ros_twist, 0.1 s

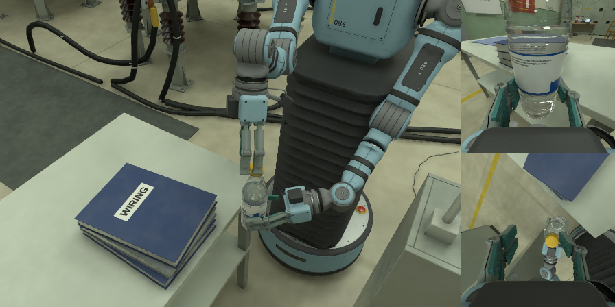R 569 -49 276, 28 14 -95, -73 -62 -30, 77. L 541 -45 58, 56 -80 -21, -82 -58 0, 62. Camera 1038 209 804, -61 -39 -69, -54 84 0

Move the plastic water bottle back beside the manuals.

right_twist: {linear: {x: -0.040, y: -0.009, z: -0.041}, angular: {x: -0.05, y: -0.76, z: 1.25}}
right_gripper: {position: 0.081}
left_twist: {linear: {x: 0.000, y: 0.000, z: 0.000}, angular: {x: 0.00, y: 0.00, z: 0.00}}
left_gripper: {position: 0.050}
